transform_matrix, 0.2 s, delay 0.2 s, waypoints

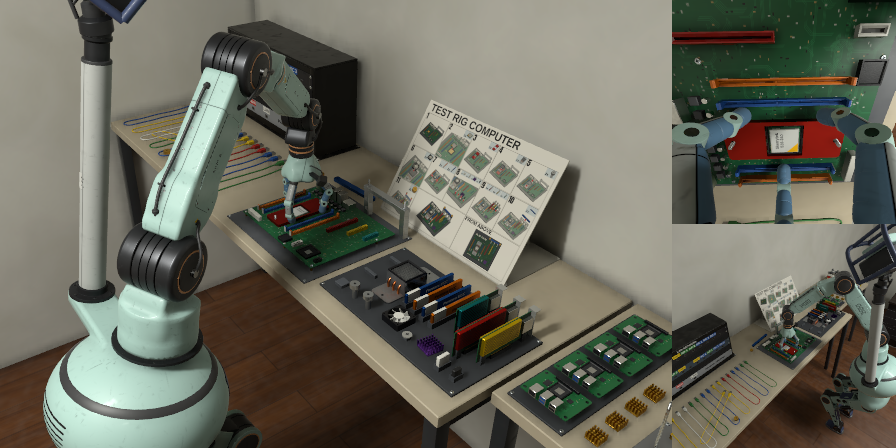R 417 249 32, -2 0 -100, -86 52 1, 88, tips 0 -50 146, 43 25 146, -49 28 147. Base. Camera -385 -991 891, 50 69 -52, 81 -59 0
matrix: -0.517 -0.856 -0.018 0.417 -0.856 0.517 -0.003 0.249 0.012 0.014 -1.000 0.032; gripper: 0.088; thumb: 0.000 -0.050 0.146; index: 0.043 0.025 0.146; middle: -0.049 0.028 0.147
base: 0.000 0.000 0.000

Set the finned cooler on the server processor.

matrix: -0.517 -0.856 -0.019 0.417 -0.856 0.517 -0.003 0.249 0.012 0.014 -1.000 0.040; gripper: 0.085; index: 0.044 0.026 0.146; middle: -0.043 0.025 0.147
